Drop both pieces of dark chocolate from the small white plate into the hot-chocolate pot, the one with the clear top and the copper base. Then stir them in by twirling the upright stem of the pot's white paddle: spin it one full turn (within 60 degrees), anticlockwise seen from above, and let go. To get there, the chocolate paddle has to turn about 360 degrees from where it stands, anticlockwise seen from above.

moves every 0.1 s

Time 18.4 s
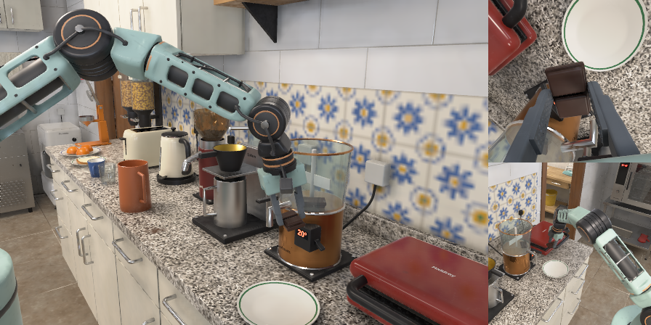C516 R526584438524596510405526482038e424495442

R515428527511522492500
R517431532512522492500
R519434536513522492500
R521437541513521493500
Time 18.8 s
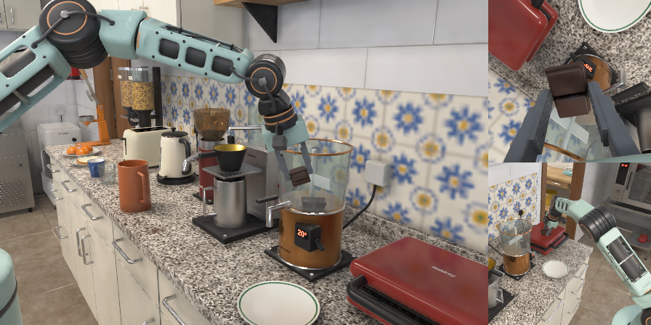C516 R532563448536592514407535510038e418489444

R523440544514521493500
R525444549515520493500
R527449552516520493500
R529454556516520493500
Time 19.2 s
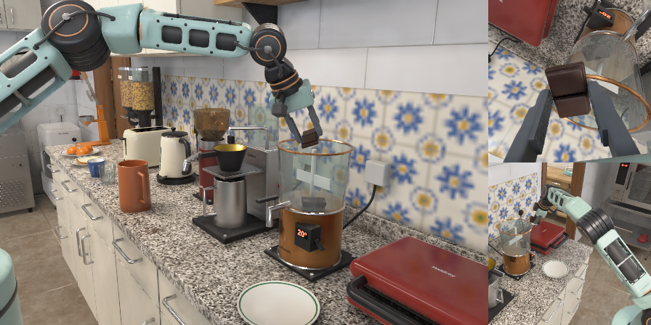C516 R540545464546587519415538536038e417490447

R530461559517519494500
R531472561517518495500
R530483559517517495500
R527498552516515496500
